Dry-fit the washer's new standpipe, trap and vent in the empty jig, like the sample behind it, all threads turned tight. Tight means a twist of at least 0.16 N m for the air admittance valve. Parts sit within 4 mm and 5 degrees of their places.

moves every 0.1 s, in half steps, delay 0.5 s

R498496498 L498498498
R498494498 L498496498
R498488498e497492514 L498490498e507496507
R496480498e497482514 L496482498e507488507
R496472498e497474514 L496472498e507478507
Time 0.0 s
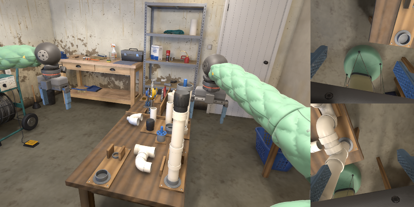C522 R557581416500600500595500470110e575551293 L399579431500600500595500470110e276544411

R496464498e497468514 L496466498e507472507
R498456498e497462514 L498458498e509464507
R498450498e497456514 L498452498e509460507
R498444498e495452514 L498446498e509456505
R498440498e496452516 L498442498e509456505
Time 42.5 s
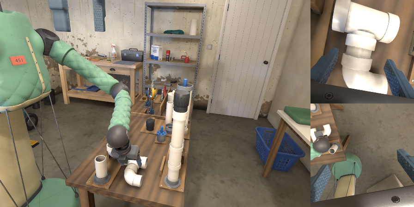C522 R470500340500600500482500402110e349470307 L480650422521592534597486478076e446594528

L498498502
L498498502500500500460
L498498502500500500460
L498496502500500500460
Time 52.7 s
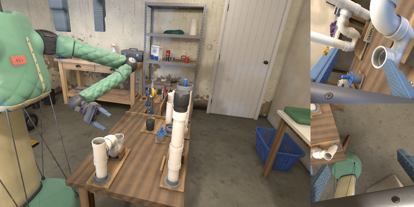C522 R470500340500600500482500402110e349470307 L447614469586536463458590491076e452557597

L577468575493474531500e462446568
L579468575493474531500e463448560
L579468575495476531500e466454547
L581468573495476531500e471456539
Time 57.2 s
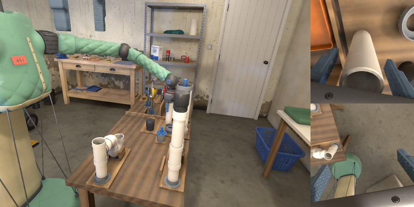C522 R470500340500600500482500402110e349471306 L534632553500600500446500416076e437538628

L498498502500500500490
L498498502500500500490
hold
hold
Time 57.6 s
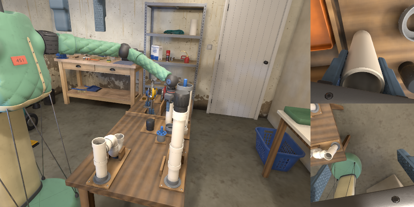C522 R470500340500600500482500402110e349470307 L534632553500600500446500416048e437538628

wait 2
L498472500e509490489
L496444498e507480493
L491416491e508470495
L484406477
L472406454500498500500
L458416436
L448430420500498500500e518478478
L444442413e525480470
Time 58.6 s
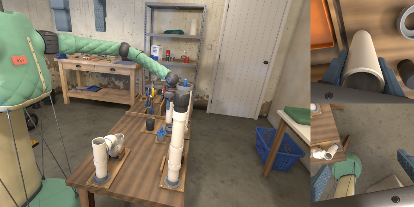C522 R470500340500600500482500402110e349470306 L534625553500600500446500416048e437534629

L441448407500498500500e529482465
Re519504508 L439456405e531492461
L441456407e532492457
L439458407e534488455
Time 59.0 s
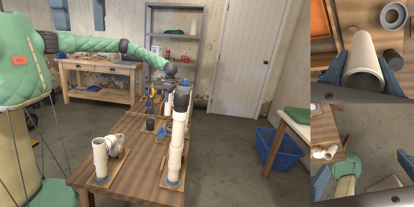C522 R469500340500600500482500402110e349470306 L527607543500600500447500415048e437528629

L437464407500498502500e535492449
L437458403e537488444
L439460405498498500500e537492442
Re519492508 L441460407498498500500e537492440
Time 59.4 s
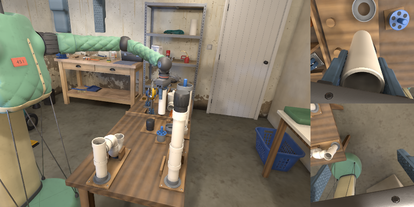C522 R470500340500600500482500402110e349470307 L515598523500600500448501415048e441523624

L441460409e538486432
L437462407500498500500
L441458409
L441460409
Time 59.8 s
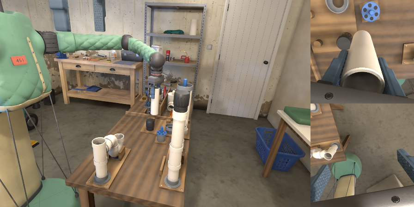C522 R470500340500600500482500402110e349470307 L502590503500600501449500414048e447520615

L439460407500498500500e535484418
L439462405e534484412
L439462407e532486409
L439464407498498500500e528486411
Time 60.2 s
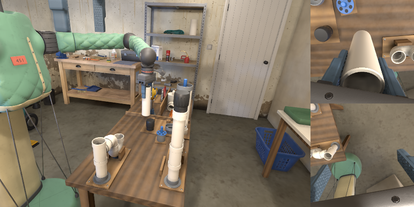C522 R470500340500600500482500402110e349470307 L490582483500600500450500413048e454517603

L441468407e525488405
L439468405e523486399
L439472403500498500500
L439476401
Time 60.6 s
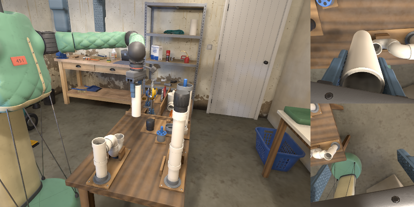C522 R470500340500600500482500402110e349470307 L478575463500600501451501413048e460512586

L441488401
L441498401e510504389
L445516409498498500500e506514395
L455530422e503524407
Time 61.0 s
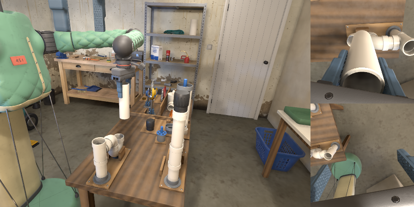C522 R470500340500600500482500402110e349470307 L466569443500600500452500412048e464508567

L469544451e502532434
L482544476
L493528495
L496510502500500500500
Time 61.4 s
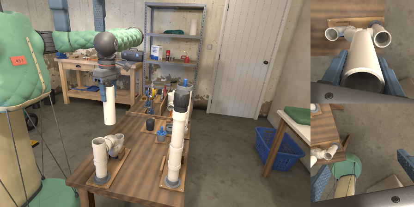C522 R470500340500600500482500402110e349469307 L453568422500600501453500412048e466507545

hold
hold
hold
hold
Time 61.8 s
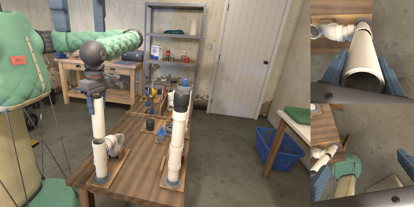C522 R470500340500600500482500402110e349469307 L448577412500600500454500411048e466512537

L498494504
hold
hold
hold
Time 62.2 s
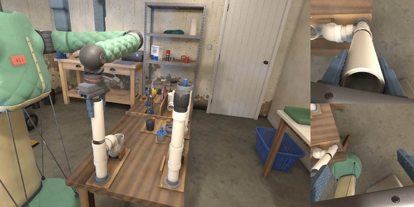C522 R469500340500600500482500402110e349469307 L448577412500600500454500411048e466512537

hold
hold
L496510502
L496522502
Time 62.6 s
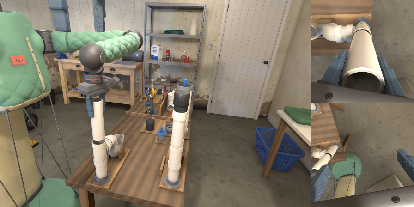C522 R470500340500600500482500402110e349469307 L448577412500600500454500411048e466512537

L498528502
L500526502
L498524502
L498524502
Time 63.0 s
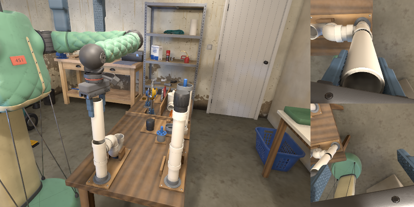C522 R469500340500600500482500402110e349469307 L448578412500600500454500411048e467512537

L498528502500500500500
L500528502
hold
L498514504
